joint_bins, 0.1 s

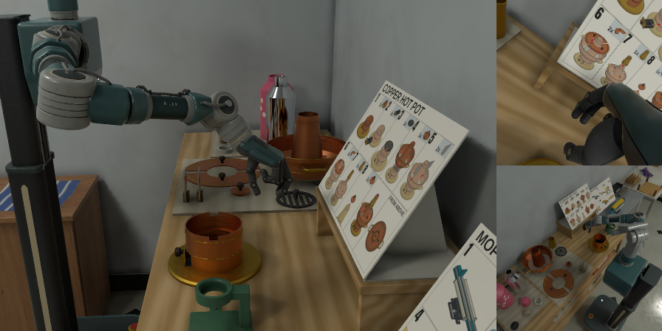R joints 72 73 -86 105 51 -51 53, 559 -335 160, 3 0 -100, 99 -11 3, 34, tips 15 22 124, 24 71 126, 6 71 125, -10 40 66, -22 39 60. Torso joints 735. Base. Camera 459 -1441 623, 5 94 -34, 100 -5 -1

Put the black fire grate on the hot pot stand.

128 128 128 128 128 128 128 93 128 128 128 128 128 128 128 128 128 128 128 128 128 128 128 128 126 131 140
